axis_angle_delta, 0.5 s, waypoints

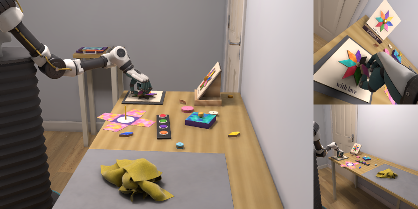R 587 -256 20, -4 -4 -100, 74 -67 0, 12, tips 17 26 106, 18 61 108, 6 44 67, -10 41 59, -22 41 54. Base. Camera -302 -1683 568, 53 78 -33, 82 -57 -1

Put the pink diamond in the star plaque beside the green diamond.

position: 0.1 -0.8 -1.0; rotation: -0.32 -0.48 -0.81 2.5; gripper: 1.0; thumb: 0.0 0.1 -0.1; index: 0.0 -0.3 -0.2; middle: 0.0 0.0 0.0; ring: 0.0 0.0 0.0; little: 0.0 0.0 0.0
base: 0.0 0.0 0.0
